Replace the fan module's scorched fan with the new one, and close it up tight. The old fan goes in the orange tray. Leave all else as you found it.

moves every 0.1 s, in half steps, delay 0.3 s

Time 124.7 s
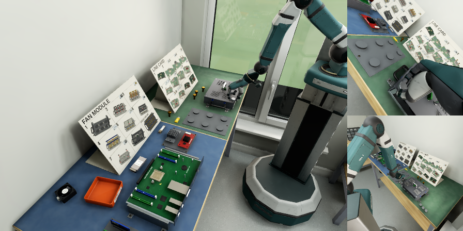C538 R590689532500600500402500520009t515530624i516565625m507543569e641551525

Ri501490497m500500501
Rt500500499i500500499m500500503
Rt500495500i500505500m500500505
hold
Rt501497500i499504500m500500503
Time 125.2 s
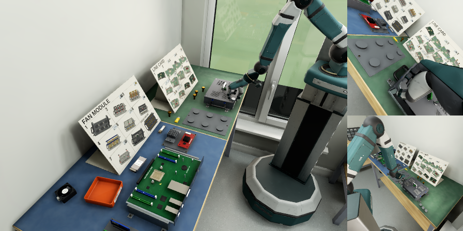C538 R590689532500600500402500520009t515530624i516564625m507543567e641551525

Rt502499500m500500502
Rm500500502
Rt501503500i500497500
Rt501509499i501491499m500501502
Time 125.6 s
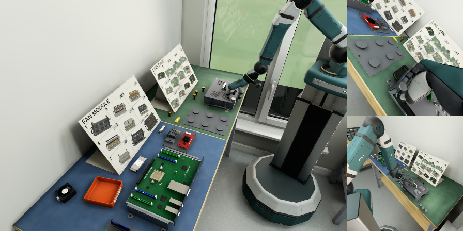C538 R589689532500600500402500520016t517525624i515570624m507543573e641551525

Rt500514498i501486498
Rt497514497i502486497
hold
Rt496512497i503488497
Rt497513497i504488497
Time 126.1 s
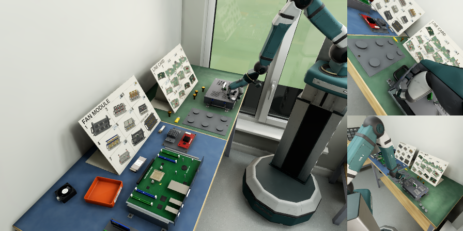C538 R590689532500600500402500520009t517530624i515564624m507544574e641551525

Rt496514497i504488497m500500501
Rt496515497i504487496
Rt496516497i503487496
Rt498517497i503487496
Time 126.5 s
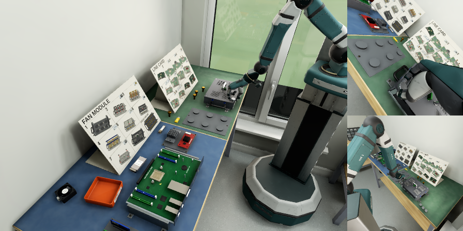C538 R590689532500600500402500520009t513530625i519563625m507544575e641551525

Rt500517497i501487496
Rt495505499i504498500
Rt495502499i504501500
Rt494500499i505503500
